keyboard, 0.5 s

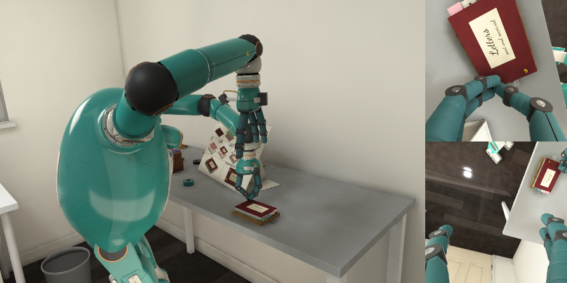R 84 214 811, 0 100 0, 46 -1 89, 126, tips 0 -75 146, 12 74 147, -12 74 147. L 104 487 1116, 0 100 0, -97 0 -25, 0, tips 0 5 142, 12 -2 144, -12 -9 146. Base. Camera 539, -1 24 97, 100 6 0

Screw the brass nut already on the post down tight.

L> w3 e59
